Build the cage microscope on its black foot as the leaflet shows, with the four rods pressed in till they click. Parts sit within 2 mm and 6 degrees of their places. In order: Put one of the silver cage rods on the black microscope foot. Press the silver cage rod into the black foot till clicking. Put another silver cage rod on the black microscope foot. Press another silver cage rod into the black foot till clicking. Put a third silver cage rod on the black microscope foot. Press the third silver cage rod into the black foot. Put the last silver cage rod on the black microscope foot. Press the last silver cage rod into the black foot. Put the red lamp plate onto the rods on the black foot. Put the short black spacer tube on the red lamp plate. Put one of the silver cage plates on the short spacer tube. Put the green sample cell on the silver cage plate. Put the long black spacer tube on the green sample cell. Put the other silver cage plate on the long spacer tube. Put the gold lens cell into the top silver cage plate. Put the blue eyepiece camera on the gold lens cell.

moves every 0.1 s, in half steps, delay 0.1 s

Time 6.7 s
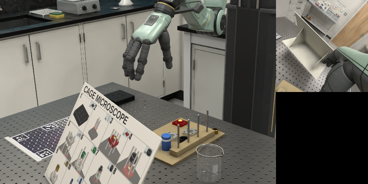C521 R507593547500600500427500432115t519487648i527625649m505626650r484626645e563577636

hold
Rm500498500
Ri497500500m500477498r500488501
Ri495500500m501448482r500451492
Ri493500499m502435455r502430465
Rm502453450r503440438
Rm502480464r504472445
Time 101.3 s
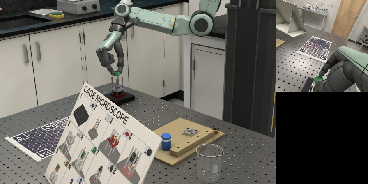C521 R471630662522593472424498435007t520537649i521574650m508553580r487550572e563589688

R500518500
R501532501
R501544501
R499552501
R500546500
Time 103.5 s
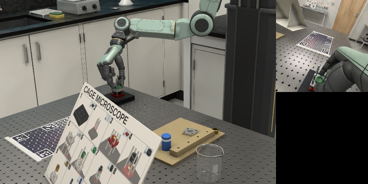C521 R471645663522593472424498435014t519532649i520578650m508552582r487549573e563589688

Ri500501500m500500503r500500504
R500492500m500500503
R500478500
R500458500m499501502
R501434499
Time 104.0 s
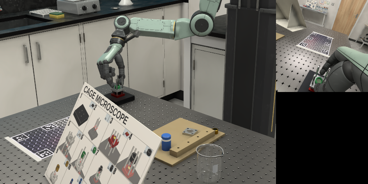C521 R471642663522593472424498435014t519532649i520580650m509550587r487549579e563589688

R501416493m500501501
R504408482m500501501
R512420461501500499500m500501501
R521444432503500500500
R525472411503500503500
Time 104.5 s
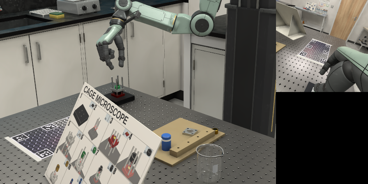C521 R473621658521594473424498435015t519532649i520580650m508552589r487549579e563589686

R528498403503500503500
R529516404501500501500
R528526406500500503500
R527530407501500504500
R528536408501500504500
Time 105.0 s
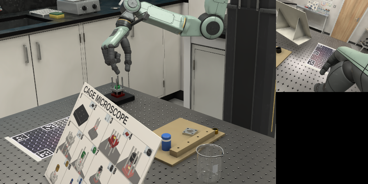C521 R480620633519595476424499435015t519532649i520580650m508552589r487549579e571591681

R527538410501500504500
R527538410501500504500
R527538410501500504500
R527540410501500504500
R525538408503500506500
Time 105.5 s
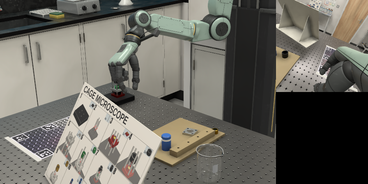C521 R488630607516596479424498435015t519532649i520580650m508552589r487549579e576591677

R525538408
R527536407501502504500
R527532407501502504500
R527530407501500504500
R528528406503500506500
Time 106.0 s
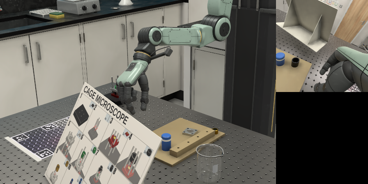C521 R496641579512598482424498435015t519532649i520580650m508552589r487549579e573590668

R527522410
R522514417501500504500
R519508431
R515504449500500503500
R509502469
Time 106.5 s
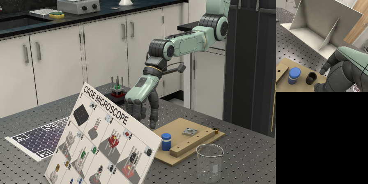C521 R502646558510598484424497435015t519532649i520580650m508552589r487549579e570587658

R503500486
R500500497500500500500
hold
hold
R501510501t500497500i499503500
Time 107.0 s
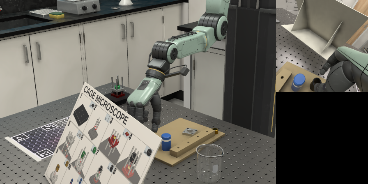C521 R503646554509598485424496435015t519532649i520580650m508552589r487549579e569586655

R501518501t500493500i499506500
R500524500t500494500
R499526501
R499520501
R500508500
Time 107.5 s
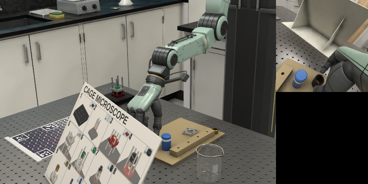C521 R503652554509598485424497435024t519526649i520586650m508552589r487549579e569586655

R500502500
hold
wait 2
Rt500505500i500496500
Rt500506500i500495500
Rt500506500i500494500
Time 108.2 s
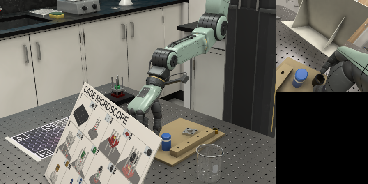C521 R503652554509598485424496435021t519528649i520585650m508552589r487549579e569586655

Rt500505500i501494500
Rt500505500i501494500
Rt500505500i501494500
Rt500503499i500496499
Rt501506498i501493498m500500497r500500497
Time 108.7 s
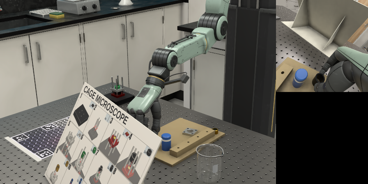C521 R503652554509598485424496435013t519533649i521579651m508552589r487549579e569586655

R500498500m500500496
R500492500t501509498i501492498r500500496
R497484511m500500496r500500497
R490474535t501508499m500500496r500500497
R482466562m500500496r500500497
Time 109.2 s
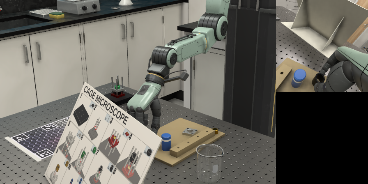C521 R502650556509598485424496435012t519534649i521578650m508552584r487549574e569587656

R478464583m500500496r500501497
R473468596
R472472597t501508498m500501497r500501498
R472474597
R472476600r500501498
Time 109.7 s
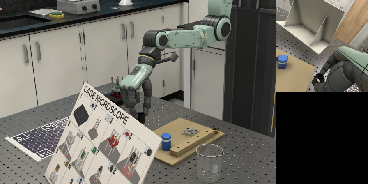C521 R495641580508598484424496435013t520534649i521578650m508553579r487550571e574590669

R472476600
R471478599
R471478599
R470478601
R470480601
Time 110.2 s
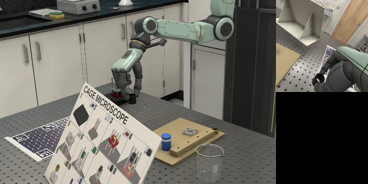C521 R488634608508598484424496435013t520534649i521578650m508554578r487551569e579592677

R471480599
R471480599
R470482601
R470482601
R470484601
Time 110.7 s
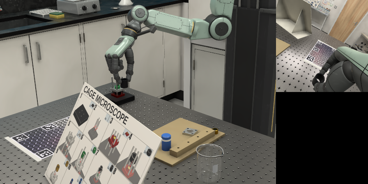C521 R480628636508598484424496435013t520534649i521578650m508554578r487551569e578592681

R469486600
R471490596
R476496579
R484504552
R491506528
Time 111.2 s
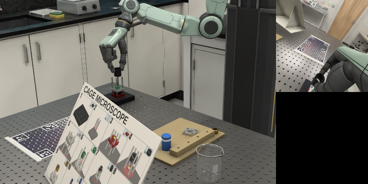C521 R473626660508598484424496435013t520534649i521578650m508554578r487551569e571591685

R497504511
hold
hold
hold
R500500500501502499500
R500504500500502497500
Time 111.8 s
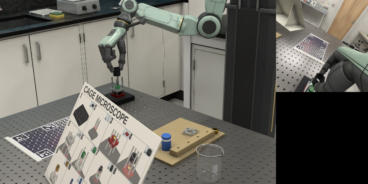C521 R472627662509598485424496435013t520534649i521578650m508554578r487551569e570590685

R499516501500500497500
R499532501500500497500
R500546500500500497500
R500550500
R500538500
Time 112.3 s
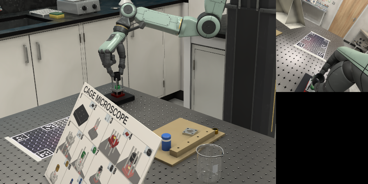C521 R472633663512598485424499435013t520534649i521578650m508554578r487551569e570590685

R501522501
R501512501
R500508500
R500506500
R501506499
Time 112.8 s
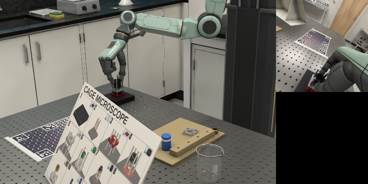C521 R472640663511598485424499435013t520534649i521578650m508554578r487551569e570591685

hold
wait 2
R500500500t500504499i500496499
Rt501500500i500499500
Rt500499500i500501500
hold
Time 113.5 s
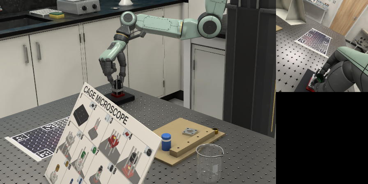C521 R472641663511598485424499435014t519533649i520578650m508554578r487551569e570591685

Rt500499500i500501500
Rt500499500i500501500
Rt500495500i499505500m500500501r500500501
Rt500495500i499506500m500501504r500499505
Rm500501505r500499506
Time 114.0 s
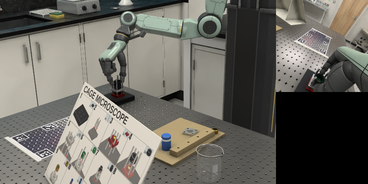C521 R472641663511598485424499435020t520529649i520582650m508554579r487551570e570591685

Rm500499507r500499507
Rm500500504r500499506
Rm500500503
R500492500m500500503
R500476500
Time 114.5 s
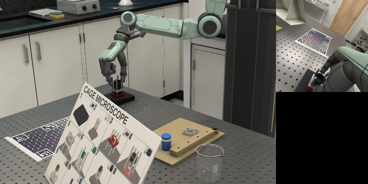C521 R472641663511598485424499435024t519526649i519586650m508554586r487549579e570591685

R503456497
R509436489500498500500m500500502
R524442468499496499500
R545468440496494496500
R559496420494492494500
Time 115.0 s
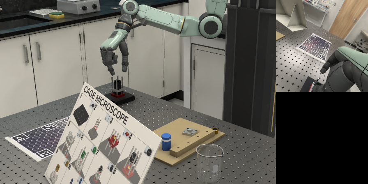C521 R476628657512598484425498434024t519526649i519586650m508553589r487549579e571591685

R562512414494490494500
R562522417494490494500
R562526417494490494500
R562530417493490496500
R562530417494492497500
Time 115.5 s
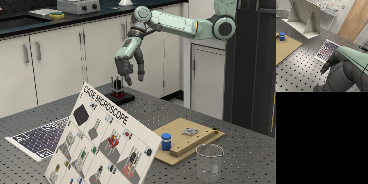C521 R493632634518597482431499427024t520526649i519586650m508553589r487549579e583592682

R562532417494492497500
R562532417493492496500
R559532417494492494500
R560532416494490494500
R562530417493490496500
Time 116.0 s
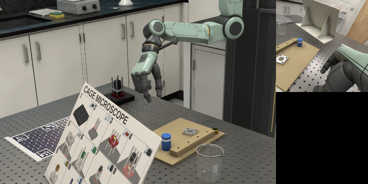C521 R511641611524595480438500422024t520526649i519586650m508553589r487549579e591592683

R562528417493492496500
R560526416494492494500
R560524416494492494500
R559520417494492494500
R556516423494492494500
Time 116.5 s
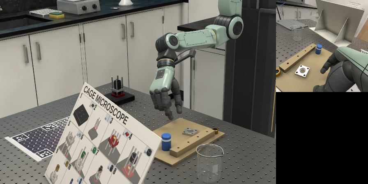C521 R530648586531593479445500416024t520526649i519586650m508553589r487549579e589592682

R546510436493494496500
R533506451494496497500
R520504472
R509502489
hold
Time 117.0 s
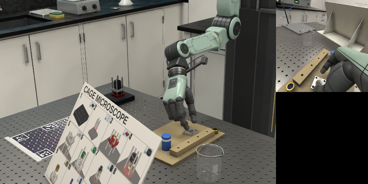C521 R538650575534592478448499414024t520526649i519586650m508553589r487549579e587592680

hold
hold
R499506499t500505500i501495500
R497514500500498500500t500505499i501494499m500500499
R497518500t500502500i500497500m499500500
R500518500t500501500i500499500
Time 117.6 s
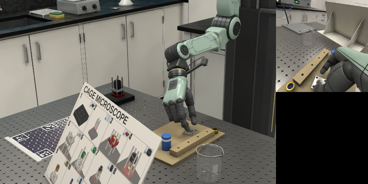C521 R538652575534591478449498414019t520530649i520582650m508553589r487549579e587592680

R500512500
R500506500
hold
hold
hold
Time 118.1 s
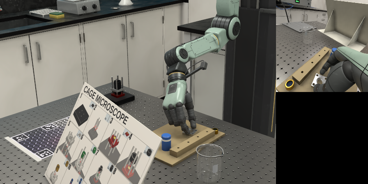C521 R538655575534591478449498414017t520531649i520582650m508553589r487549579e586592679

Rt500504500i500496500
Rt500506500i500494500
hold
Rt500505500i501494500
Rt499505500i500498500
Rt499505500
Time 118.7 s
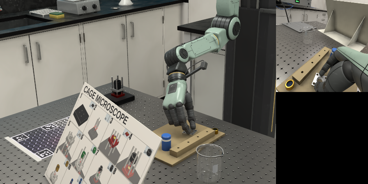C521 R538654575534591478449498414008t520538649i521576651m507553589r487549579e586592679

Rt500505499
Rt500503499i501494499
Rt500507498i501490498m501500497r500500497
Rt500505498i501491498m501500496
R500500500r500500496
R500496500t500506498m500500496r500500497
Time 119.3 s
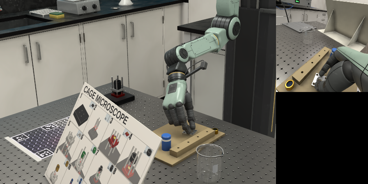C521 R538654575534591478449498414007t520538649i521576651m508553587r487549577e586592679

R493484510m500500496r500500497
R480472528499502499500t500505499i501494498r500501497
R464466549499506499500
R451466567500508500500r500501500
R444468577500508500500
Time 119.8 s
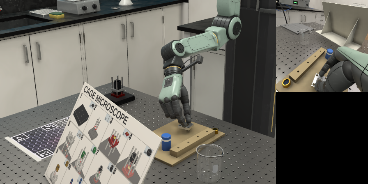C521 R534649581534591477447498415008t519537649i521574650m508553582r487550572e588592681

R440472578500508500500t501507498
R440474578503508500500i501493498m500500499r500500499
R441474580503508500500t501508498
R440474581501508499500t500509498i501492498m500500498r500500498
R440476581503508500500m500500497r500501498
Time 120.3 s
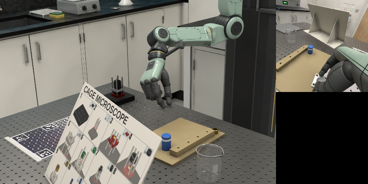C521 R517641602532591474440497420008t519537649i521575650m508553581r487550572e590592683

R438478580503508500500
R437478581503508500500r500501498
R437478581503508500500
R440480581501508499500
R440480581500508500500
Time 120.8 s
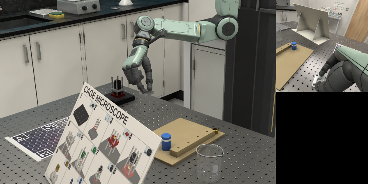C521 R500635625529591471434498425008t519537649i521575651m509553578r487551569e584592682

R438480583501508501500
R438482583503508500500
R435484583503508500500
R438486580503508500500
R441490577503508500500
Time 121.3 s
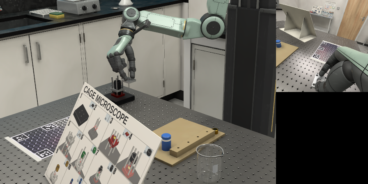C521 R483629647527591469428498431008t519537649i521575651m509553578r487551569e571591684

R453496563501506499500
R468502542500504500500
R483504522
hold
Rt501506498i501494498r500500501
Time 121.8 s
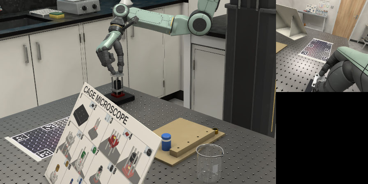C521 R472629662526591467424498434008t519537649i521575651m509553578r487551569e561588688

Rt501505499i501494499m500500502r500499502
R500500500r500499503
R499500501500504497500m500500503
R499502501499508493500
R500502503497508494500
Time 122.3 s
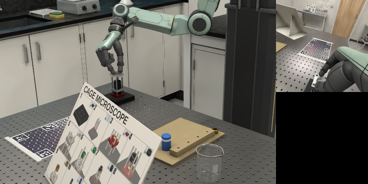C521 R472629662526591468424499435008t519537649i521574651m509553580r487550572e561588688

R501504501499504496500
R500506500499502499500
R500506500
R500508500
R500508500
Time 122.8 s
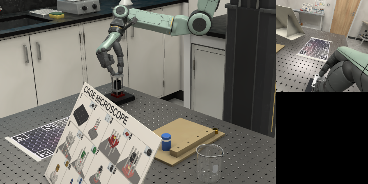C521 R472630662528590465421500439008t519537649i521574651m509553582r487550572e561588688

R501506499
hold
R500500500
hold
hold
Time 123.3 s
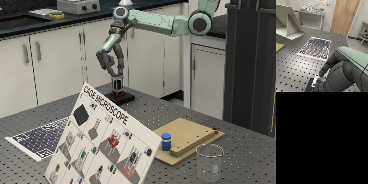C521 R472632662527590465421500439008t519537649i521574651m509553582r487550572e561588688

R500504500
R500508500
R500510500
R500512500
R500512500499500499500
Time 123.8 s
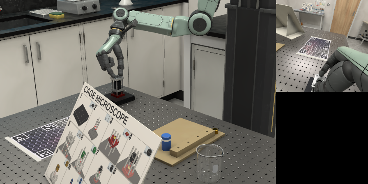C521 R472633662527590465421500439008t519537649i521574651m509553582r487550572e561588688

R500508500
R499504501
hold
hold
hold
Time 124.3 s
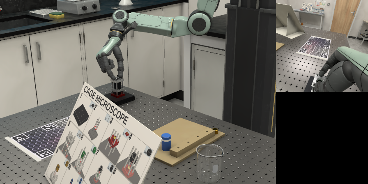C521 R472635662528589464421500439008t519537649i521574651m509553582r487550572e561588689

Ri500496499m499500501r500499502
Rt501501499i500500499m499499504r500499504
Rt500497499i499504499m500498505r500499506
Rt500495499i499505499m500499505r500499506
Rt500495500i499505500m500500503
Rm500501502
R501492499m500501502
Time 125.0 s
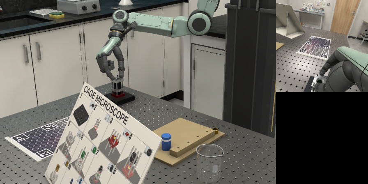C521 R472635662528589464421500439013t519533648i520579650m508552588r487548580e561588689

R503478497
R514468483503492500500
R536464462506482503500t500501500
R552472444506474506500
R562486434506468506500
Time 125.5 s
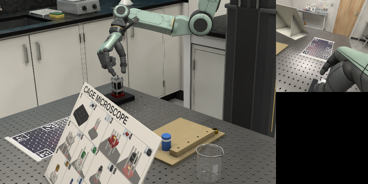C521 R475629658529590468425501434016t519532648i520580650m508553589r487548580e563589687

R566496430506466506500
R564504431504466507500
R564508431503466509500
R566510430503466509500
R566514430503466509500
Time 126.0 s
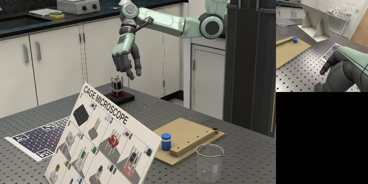C521 R493628640529594483449500414015t519532648i520580650m508553589r487548580e572591682

R564516431503466509500
R564516431501468507500
R564516431500468508500
R567520432500466508500
R567520432498466510500
